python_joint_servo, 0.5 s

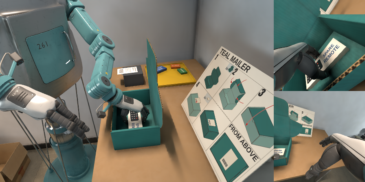R joints -1 62 9 132 54 -66 52, 431 -314 232, 14 35 -92, 98 -17 8, 96, tips 15 -12 123, 21 106 124, 4 106 125. L joints 54 -13 -80 56 8 -96 90, 480 -32 20, -7 20 -98, -91 -42 -2, 49, tips 15 -12 125, 21 -77 125, 4 -77 125. Torso joints 354. Base. Camera 730 -556 512, -34 78 -52, 93 35 -9
right.servo_j([-0.015, 1.078, 0.158, 2.309, 0.935, -1.156, 0.908])
right.gripper.move(0.096)
right.move_thumb(0.015, -0.012, 0.123)
right.move_index(0.021, 0.106, 0.124)
right.move_middle(0.004, 0.106, 0.125)
left.servo_j([0.938, -0.224, -1.393, 0.984, 0.138, -1.670, 1.563])
left.gripper.move(0.049)
left.move_thumb(0.015, -0.012, 0.125)
left.move_index(0.021, -0.077, 0.125)
left.move_middle(0.004, -0.077, 0.125)
torso.move(0.354)
base.move(0.000, 0.000, 0.000)

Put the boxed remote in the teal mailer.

left.servo_j([0.956, -0.219, -1.421, 0.989, 0.173, -1.668, 1.581])
left.gripper.move(0.053)
left.move_thumb(0.015, -0.011, 0.125)
left.move_index(0.021, -0.079, 0.125)
left.move_middle(0.004, -0.079, 0.125)
